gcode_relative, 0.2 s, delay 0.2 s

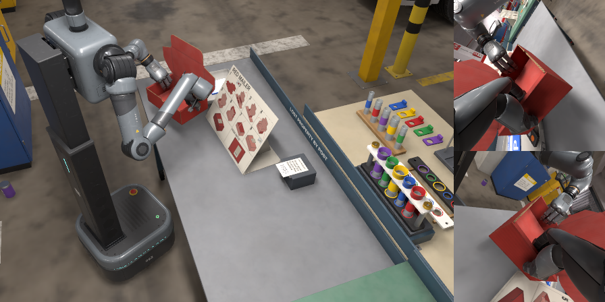R 398 -213 146, 34 2 -94, -6 100 0, 5, tips 17 41 123, 25 62 125, 6 62 124, -14 61 121. L 387 20 142, 35 2 -94, -4 100 0, 4, tips 17 -30 124, 24 -51 124, 6 -51 125, -13 -51 122. Base. Camera -484 -1384 1353, 47 52 -71, 74 -67 0

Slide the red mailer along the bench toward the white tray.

T1 G91 G1 X0.0 Y0.0 Z0.0 A0.0 B0.0 C0.0 S0.0
T2 G91 G1 X0.0 Y0.0 Z0.0 A0.0 B0.0 C0.0 S0.0
M100 (base) 0.0 0.0 -6.8
